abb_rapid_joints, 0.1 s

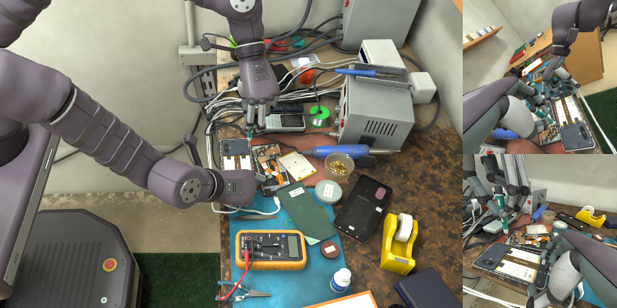R joints -38 47 -28 115 -36 -22 67, 638 17 794, 1 50 -87, 100 0 2, 36, tips 15 6 129, 15 78 130, 7 35 80, -9 32 70, -22 32 63. L joints 2 42 14 71 11 56 -73, 673 109 899, -1 -7 -100, -27 96 -6, 3, tips 15 -33 139, 24 -49 140, 7 -53 141, -9 -29 61, -22 -33 54. Torso joints 423. Camera 605 -506 1549, 3 63 -78, 100 -4 1
T_ROB_R: MoveAbsJ [-37.9,47.3,-28.2,114.8,-35.8,-22.1,66.5], vmax, fine, tool0;
T_ROB_R: g_MoveTo 35.7;
T_ROB_R: Set_thumb [15.2,5.8,129.0];
T_ROB_R: Set_index [15.0,78.4,130.1];
T_ROB_R: Set_middle [6.8,34.7,80.1];
T_ROB_R: Set_ring [-8.9,32.3,70.3];
T_ROB_R: Set_little [-22.3,32.0,63.1];
T_ROB_L: MoveAbsJ [1.9,41.9,13.8,71.0,10.6,56.5,-72.8], vmax, fine, tool0;
T_ROB_L: g_MoveTo 3.1;
T_ROB_L: Set_thumb [15.1,-33.2,139.0];
T_ROB_L: Set_index [23.7,-49.0,139.8];
T_ROB_L: Set_middle [6.6,-53.5,140.7];
T_ROB_L: Set_ring [-8.8,-29.1,61.4];
T_ROB_L: Set_little [-22.0,-33.4,54.1];
Set_torso [422.7];

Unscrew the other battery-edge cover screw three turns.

T_ROB_R: MoveAbsJ [-37.5,47.3,-27.8,114.7,-36.3,-21.7,66.9], vmax, fine, tool0;
T_ROB_R: g_MoveTo 36.4;
T_ROB_R: Set_thumb [14.6,5.4,129.6];
T_ROB_R: Set_index [14.8,78.2,131.3];
T_ROB_R: Set_middle [6.9,34.7,80.2];
T_ROB_R: Set_ring [-8.9,32.0,70.7];
T_ROB_R: Set_little [-22.4,32.0,63.1];
T_ROB_L: MoveAbsJ [3.2,56.7,22.9,46.6,2.9,86.5,-91.1], vmax, fine, tool0;
T_ROB_L: g_MoveTo 0.0;
T_ROB_L: Set_thumb [16.0,-40.7,137.0];
T_ROB_L: Set_index [22.5,-46.3,138.5];
T_ROB_L: Set_middle [6.1,-47.6,138.0];
T_ROB_L: Set_ring [-8.8,-29.0,61.4];
T_ROB_L: Set_little [-22.0,-33.2,54.6];
